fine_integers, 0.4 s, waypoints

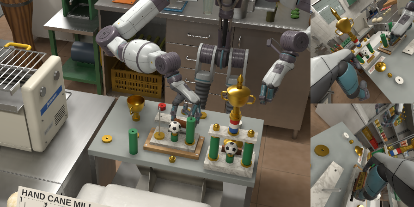R 651 -56 85, 39 -9 -92, 19 98 -1, 49, tips 22 11 153, 22 105 155, 9 55 80. L 577 270 205, 0 0 -100, -94 33 0, 29, tips 24 -24 133, 24 -92 135, 9 -54 93. Base. Camera 2157 236 1273, -78 -22 -58, -27 96 0
65116,-5579,8484,2571,27247,-712,4903,2236,1069,15328,2167,10503,15472,856,5521,7952,57713,26953,20452,18193,-25550,3,2933,2425,-2372,13343,2444,-9242,13493,854,-5448,9256,0,0,0

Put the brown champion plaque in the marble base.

65932,-7774,7453,331,25536,-239,3405,2357,3046,15158,2307,8529,15366,857,5523,7942,57684,26944,20476,18196,-25553,-8,2979,2426,-2300,13389,2429,-9245,13486,856,-5471,9225,-4,18,1
